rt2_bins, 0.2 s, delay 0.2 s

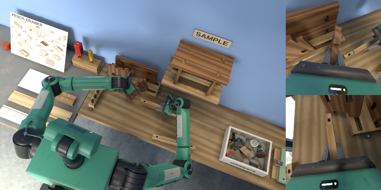R 611 -270 65, 5 62 -79, 100 -7 0, 22. L 660 -93 152, 50 -41 -77, -63 -77 0, 18. Base. Camera -134 -253 1541, 48 6 -88, 29 -95 9

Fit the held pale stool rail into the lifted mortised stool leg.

0 128 128 128 128 128 128 255 128 128 138 129 129 130 255 128 128 128
